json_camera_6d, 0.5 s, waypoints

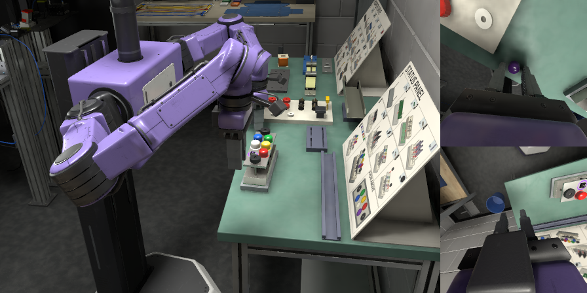R 36 26 951, 4 87 49, 25 -48 84, 28. L 117 -75 1452, 4 87 49, 21 47 -86, 36. Camera 672, -4 -87 -49
{"right": {"position": [0.036, 0.026, 0.951], "rotation": [-0.967, -0.089, 0.240, 0.252, -0.485, 0.837], "gripper": 0.028}, "left": {"position": [0.117, -0.075, 1.452], "rotation": [0.977, -0.138, 0.162, 0.209, 0.474, -0.855], "gripper": 0.036}}

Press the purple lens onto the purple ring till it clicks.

{"right": {"position": [0.036, 0.026, 0.951], "rotation": [-0.969, -0.080, 0.235, 0.244, -0.488, 0.838], "gripper": 0.028}, "left": {"position": [0.116, -0.068, 1.456], "rotation": [0.977, -0.139, 0.159, 0.206, 0.472, -0.857], "gripper": 0.036}}
